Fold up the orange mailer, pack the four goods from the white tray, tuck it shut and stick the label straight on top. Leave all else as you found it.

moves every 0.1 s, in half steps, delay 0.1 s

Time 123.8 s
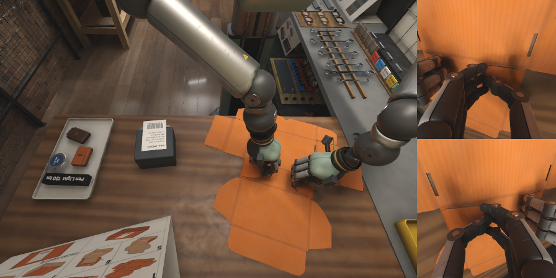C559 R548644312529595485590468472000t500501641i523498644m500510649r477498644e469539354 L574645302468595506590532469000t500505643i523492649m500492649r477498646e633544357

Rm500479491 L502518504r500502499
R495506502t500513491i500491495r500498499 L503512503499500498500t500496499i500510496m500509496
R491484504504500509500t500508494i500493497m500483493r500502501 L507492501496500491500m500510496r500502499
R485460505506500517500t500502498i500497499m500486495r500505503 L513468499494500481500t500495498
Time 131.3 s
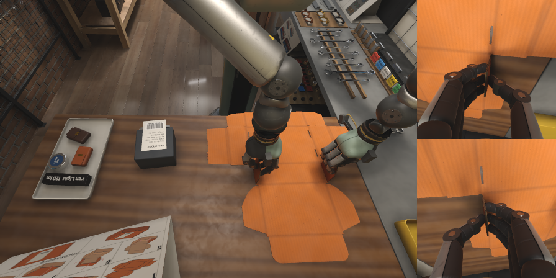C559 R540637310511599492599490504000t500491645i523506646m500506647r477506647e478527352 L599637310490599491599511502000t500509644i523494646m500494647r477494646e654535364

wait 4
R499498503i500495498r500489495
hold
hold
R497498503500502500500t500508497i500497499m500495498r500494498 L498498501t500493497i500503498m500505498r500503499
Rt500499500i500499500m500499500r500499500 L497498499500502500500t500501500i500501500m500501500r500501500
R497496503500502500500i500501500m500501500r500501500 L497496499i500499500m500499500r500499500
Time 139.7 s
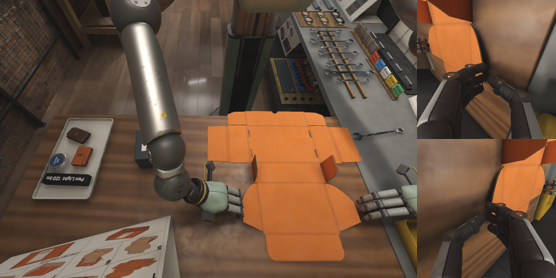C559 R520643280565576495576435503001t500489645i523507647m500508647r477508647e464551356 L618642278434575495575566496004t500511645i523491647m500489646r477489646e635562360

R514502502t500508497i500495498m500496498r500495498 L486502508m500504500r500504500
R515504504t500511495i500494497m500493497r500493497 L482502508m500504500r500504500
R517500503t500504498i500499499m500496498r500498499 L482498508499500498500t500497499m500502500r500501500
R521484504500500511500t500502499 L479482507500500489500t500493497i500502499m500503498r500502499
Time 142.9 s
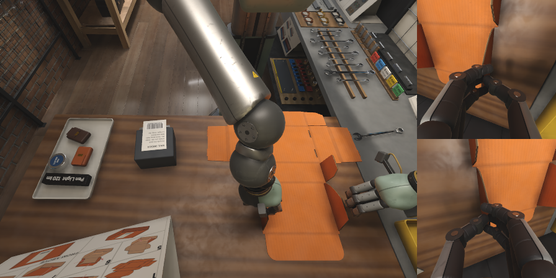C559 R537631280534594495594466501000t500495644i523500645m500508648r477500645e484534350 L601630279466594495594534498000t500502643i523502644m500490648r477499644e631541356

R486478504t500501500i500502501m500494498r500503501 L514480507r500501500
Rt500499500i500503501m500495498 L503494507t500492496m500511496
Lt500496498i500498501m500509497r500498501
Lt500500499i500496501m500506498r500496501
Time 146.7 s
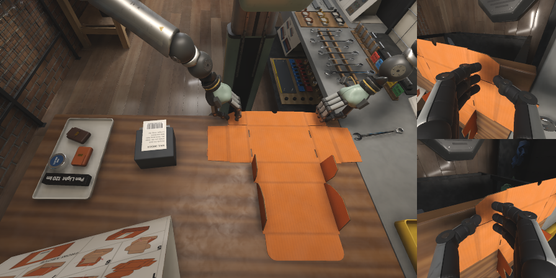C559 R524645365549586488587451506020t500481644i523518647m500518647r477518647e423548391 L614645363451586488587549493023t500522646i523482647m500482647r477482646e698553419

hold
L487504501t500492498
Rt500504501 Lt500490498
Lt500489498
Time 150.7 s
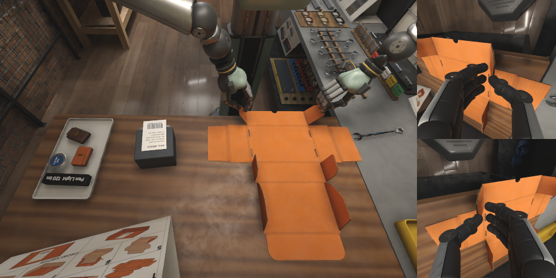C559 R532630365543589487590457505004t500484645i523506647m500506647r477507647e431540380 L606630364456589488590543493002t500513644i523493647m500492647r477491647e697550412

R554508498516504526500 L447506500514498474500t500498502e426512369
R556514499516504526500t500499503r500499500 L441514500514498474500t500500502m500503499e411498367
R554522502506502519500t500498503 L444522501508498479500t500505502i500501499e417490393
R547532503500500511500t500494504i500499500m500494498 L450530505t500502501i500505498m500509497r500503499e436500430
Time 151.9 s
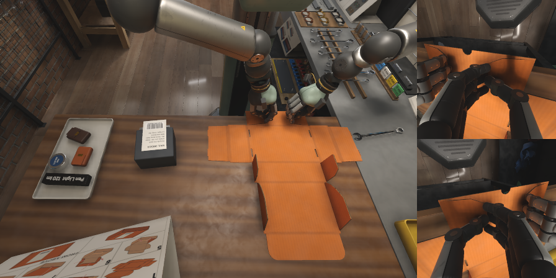C559 R556645365534594495594466501000t500496642i523503646m500508649r477500646e465546356 L582645363466594496594534498000t500504642i523498646m500492648r477499645e676560383

Rt500503499m500490496 Lt500496498i500505498m500510496
R496500502501500506500t500504499i500494498r500498499 L503496503499500494500t500495499
R492476501498500516500 L508472503500500485500t500495498m500511495r500502499
R481452502498500521500t500506497i500493497m500489495r500498499e537444481 L518450501499498483500t500493497i500506497
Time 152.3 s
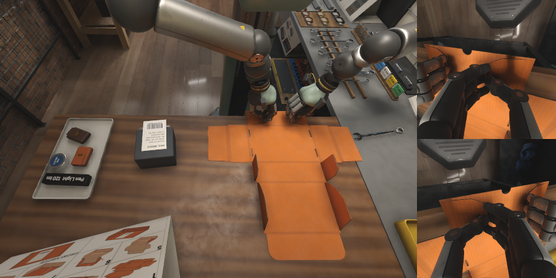C559 R555644365532595496595468500000t500496643i523504647m500508649r477499645e464546356 L583644364469595496595531498000t500504642i523497647m500492648r477501644e675560382

R469440503498500516500t500507497i500492496m500488495e513434494 L531440501500498485500i500508496m500512495r500502499e494472487
R454444505500500509500t500507496i500491496r500498499 L546444504500500489500t500492496i500509496e518452505
R441454505t500508496m500487494 L558456502
R431470503499500494500t500504498i500493497m500489495r500501500 L565470499501500506500t500496499i500506498m500510496r500499501
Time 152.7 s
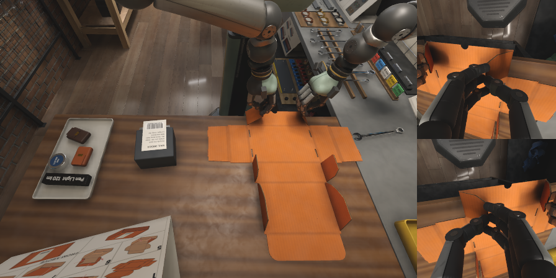C559 R548632365524597495597476500000t500497642i523503647m500508649r477497644e466534355 L590632364476597495597523498000t500503642i523497646m500492648r477503643e675552380

R427482504501498482500t500500501i500497499m500491497r500503502 L570482499501502517500t500501501i500502500m500508497r500497502
R438482504500498480500t500497501i500502500m500494497r500506502 L559480500500502520500t500503501i500496501m500506497r500495502
R452470502499498483500t500497501i500504501m500495497 L543470503499502518500t500503501i500496501m500505497
R472472502500500489500 L525472502
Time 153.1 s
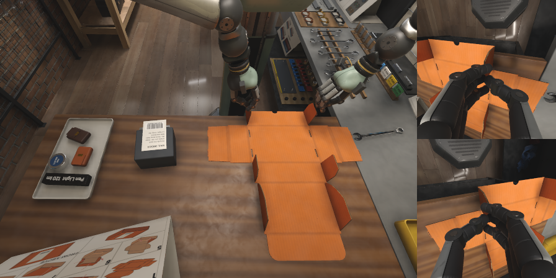C559 R536628365533594495594467501000t500495643i523499645m500508649r477499645e442534369 L602628363467594496594533498000t500505643i523501645m500492649r477500645e690548398

R490486502 L512488501500500504500
L502498499
hold
hold
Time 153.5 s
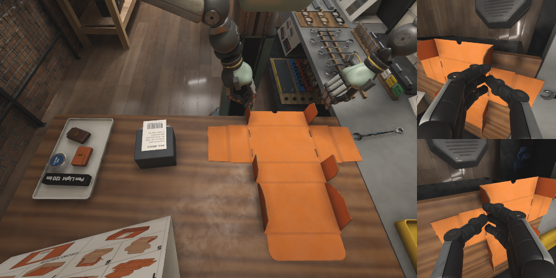C559 R533624365538592495593462501000t500494643i523502646m500507648r477502646e435534375 L605624363462592495593538497000t500506643i523498646m500492648r477498646e694546404

hold
L499498503
L500500500
hold
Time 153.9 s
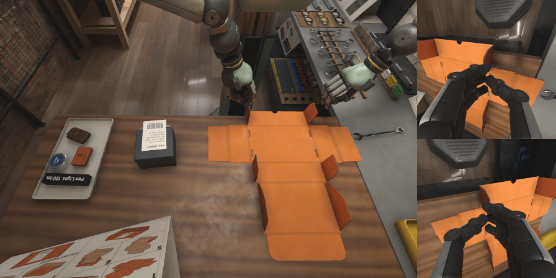C559 R533624365538593495593462501000t500493643i523502646m500507648r477502646e435534375 L605624363462592495593538498000t500506643i523498646m500493648r477498646e694546404

hold
hold
R501500502499500503500 L496496500499500498500
R505500506493500510500t500498500i500502500m500498498r500502500 L482490484497500497500t500502500i500498500m500502498r500498500
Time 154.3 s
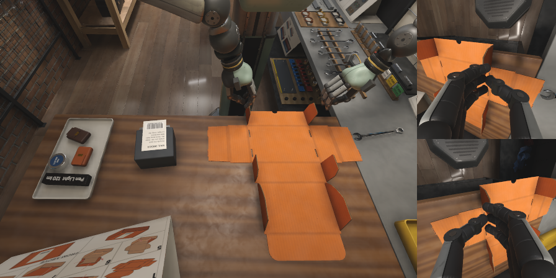C559 R533624365537593495593463501000t500493643i523502646m500507648r477502646e435534375 L605624363462593495593538498000t500506643i523498646m500493648r477498646e694546404

R513500509489502518500t500492501i500509501m500505499r500509501 L464482464493498494500t500507501i500492501m500496499r500492501
R518500511482504528500t500486501i500515501m500512499r500515501e606462419 L449476446490498493500t500512501i500486501m500490499r500487501
R522502514477506532500t500486501i500515501m500513500r500515501e651454408 L438476436487498491500t500512501i500486501m500489500r500487501
R524506513475506533500e679458415 L422488430487496486500
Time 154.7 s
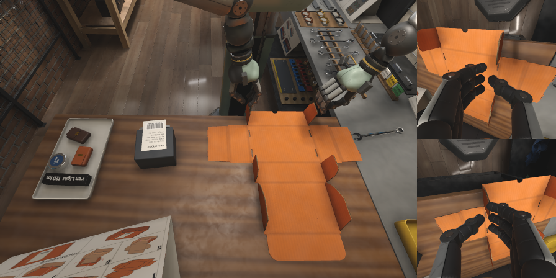C559 R535625367522596484598478502011t500485644i523512646m500514647r477512646e449529364 L597620354466594490594533497009t500514644i523489646m500487646r477489646e688546394

R521512512476504530500e688472439 L414508431489496481500m500496500r500495500e386478389
R516520506479504522500t500498501m500501500e666478465 L425546450493496479500m500499500e385476401
R510526502485504516500e629480485 L444582473495496480500e397500428
R502528499491502509500e580484497 L467590491496498486500e434530460
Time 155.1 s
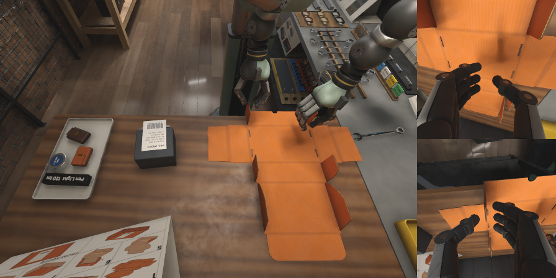C559 R539628367503595469600497501025t500478645i523520647m500521647r477520647e487522351 L581627340480597484598520498021t500520645i523482647m500482647r477482647e666542371

R500528496e540490502 L487580499e469542485
R499524494e512502501 L499562503
R501520493 L502548504
R500518496 L499536503500500500500
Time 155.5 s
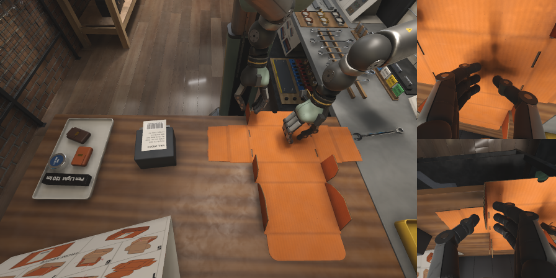C559 R539634366500594466600500501025t500478645i523520647m500521647r477520647e499520351 L578643339485597483599515498021t500520645i523482647m500482647r477482647e657549366

R498514496 L499526503e500528504
R498508501 L498514501e502524505
L499512503e502516504
Lt500501501i500501500m500501500r500501500
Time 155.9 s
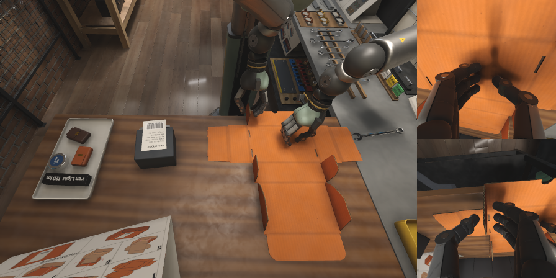C559 R539637365500594466600500501025t500478645i523520647m500521647r477520647e498523350 L578646339485597483599515498020t500519643i523482647m500482647r477482647e656553366

Lt500497500i500503499m500503499r500503499
Lt500494499i500505499m500505499r500504499
Lr500504499
R497498499 Li500505499m500503499
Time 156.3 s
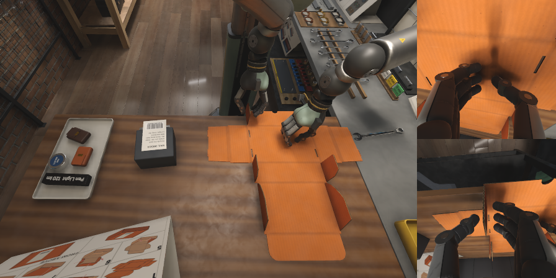C559 R539637365500594466600500501025t500478645i523520647m500521647r477520647e498523350 L578647339485597483599515498014t500517643i523483646m500485646r477485646e656553366

R499498498 Lt500498500i500502500m500500499r500501500
Lt500501501m500499500r500499500
Li500500501m500498501r500498501
Lt500503502i500499501m500498501
Lt500504502m500498501r500498501
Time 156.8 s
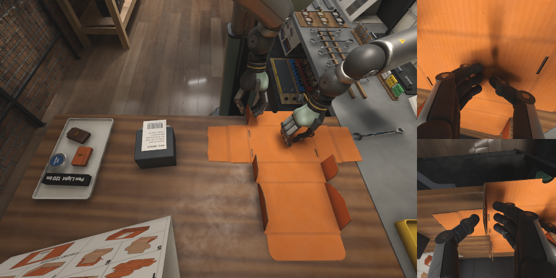C559 R539637365500594466600500501025t500478645i523520647m500521647r477520647e498523350 L578647339484597483599516498011t500513643i523484645m500485646r477485646e657554366

Rt500505500i500496500m500496500r500496500 Lt500505502r500498500
Rt500506500i500494500m500494500r500494500 Li500499501m500498500
Rt500506500m500494500
Rt500506500i500494500m500494500r500494500
Rt500506500i500494500m500494500r500494500
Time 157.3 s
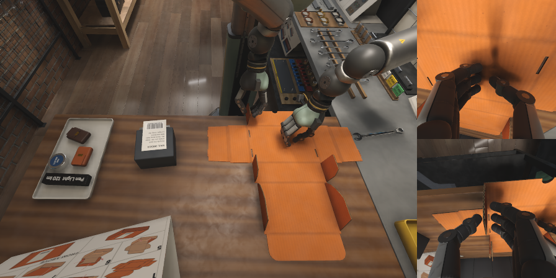C559 R539637365500594466600500501015t500483645i523515647m500516647r477515647e498523350 L578647339484597483599516498013t500514643i523484645m500483646r477483646e657554366

Rt500506500i500494500m500494500r500494500 Li500498501
Rt500506499i500494499m500494499r500494499
Rt500506499i500494499m500494499r500494499
R498498495509500500500t500505498i500497499m500497499r500497499
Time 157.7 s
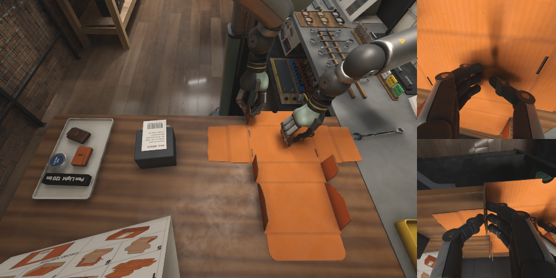C559 R539637365500594466600500501001t500489645i523508647m500508647r477508647e498523350 L578647339484597483599516498013t500513643i523484645m500483646r477483646e657554366

R498498481531500501500t500516491i500492496m500492496r500492496
R499496470549500502500t500526484i500487493m500487493r500487493 Lt500506502
R499494463557500501500t500529482i500484492m500485493r500486493
R500496461556500499500m500486493
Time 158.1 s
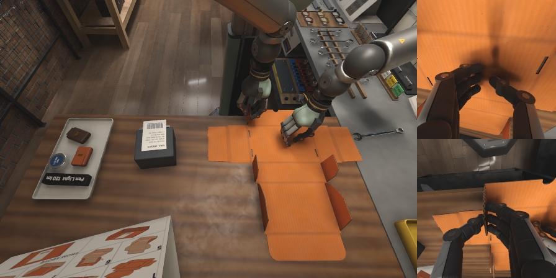C559 R539636362499599486600501501000t500491644i523507646m500506646r477506646e484522351 L578647339484597483599516498013t500514643i523484645m500483646r477483646e657554366

R502500460550500499500t500527483e485510500
R501506458541500499500
R500512456535502500500
R499518459529502500500
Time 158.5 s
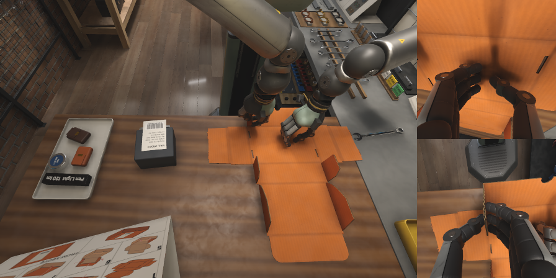C559 R540636354500596526600500501000t500492644i523506646m500506646r477507646e479524352 L578647339484597483599516498014t500514643i523484645m500483646r477483646e657554366

R498526461522500501500i500487493r500484492
R499534463513500501500
R498536472507500501500
R496536482503500501500 Lt500504502i500499501
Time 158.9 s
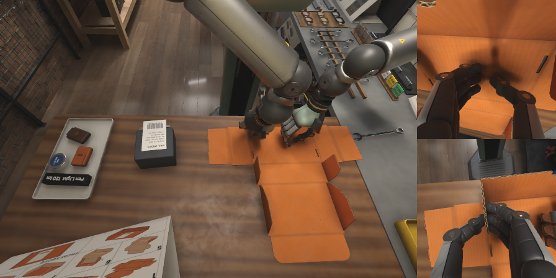C559 R540639347500591541600499501000t500493643i523506645m500507646r477508647e486529350 L578647339484597483599516498014t500514643i523484645m500483646r477483646e656554366

R496532491
R496526495
hold
R497514503
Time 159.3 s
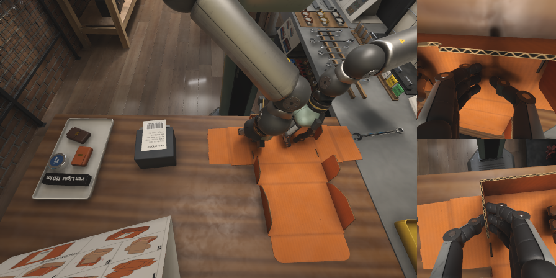C559 R540644343500590543600499501000t500493643i523506645m500507646r477509647e490533349 L578647339484597483599516498014t500514643i523484645m500483646r477483646e657554366

hold
hold
hold
R496500511t500514492i500492497m500491496r500490495 Lt500505502
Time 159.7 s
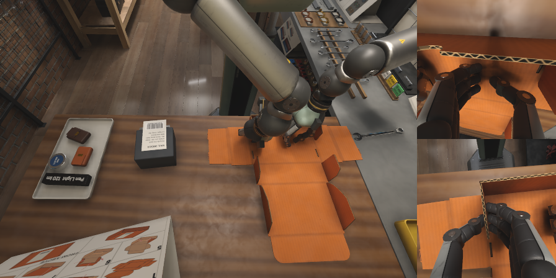C559 R540644343500590543600499501000t500493643i523506644m500507646r477509647e490533349 L578647339484597483599516498014t500514643i523484645m500483646r477483646e657554366

R496490515t500501500i500499500m500499500r500499500
R497484519t500499500i500500499m500501500r500501500
R497478523i500500499
R498470521494500501500t500500499i500500499m500501500r500501500
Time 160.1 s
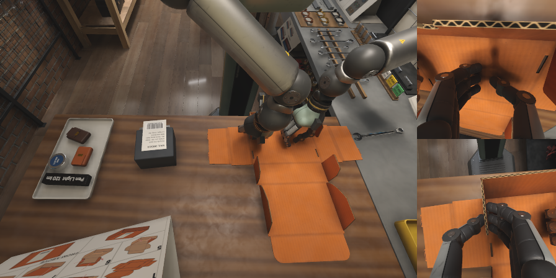C559 R540641346500591542600500501000t500491643i523508645m500509646r477510647e488531349 L578647339484597483599516498014t500514643i523484645m500483646r477483646e657554366

R500460511489500500500t500500499r500501500e481464506
R499444498485500500500t500496500i500503500m500504500r500505500e483450510
R501430482478500501500t500489501i500510501m500508500r500509500
R503426448470500501500t500487501i500512501m500509500r500509499 Lt500504502
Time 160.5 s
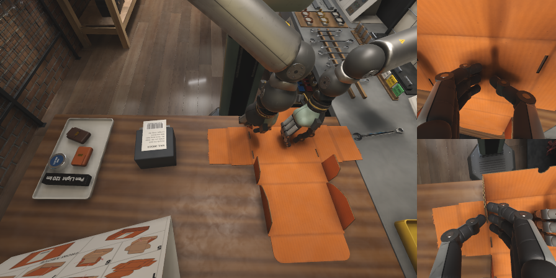C559 R539633347500594535600500501003t500490643i523509645m500510646r477511647e483524351 L578647339484597483599515498014t500514643i523484645m500483646r477483646e657554366

R503432415461500500500t500491501i500508501
R504448393458500499500
R505466384458500499500m500502500e518472505
R507484379462500499500e528488498
